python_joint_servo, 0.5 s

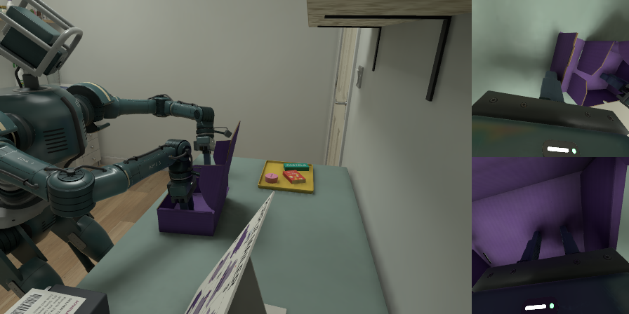R joints 79 15 -84 85 73 -89 65, 498 -17 16, 12 1 -99, 7 -100 0, 38. L joints 72 62 -72 103 94 -73 43, 482 245 54, 16 -37 -91, 7 -92 38, 0. Torso joints 315. Base. Camera 789 -811 523, -18 92 -35, 98 19 2
right.servo_j([1.375, 0.267, -1.463, 1.488, 1.266, -1.561, 1.133])
right.gripper.move(0.038)
left.servo_j([1.256, 1.088, -1.256, 1.793, 1.636, -1.270, 0.754])
left.gripper.move(0.000)
torso.move(0.315)
base.move(0.000, 0.000, 0.000)

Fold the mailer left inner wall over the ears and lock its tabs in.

right.servo_j([1.360, 0.264, -1.477, 1.477, 1.252, -1.545, 1.130])
left.servo_j([1.252, 1.086, -1.246, 1.782, 1.660, -1.260, 0.741])
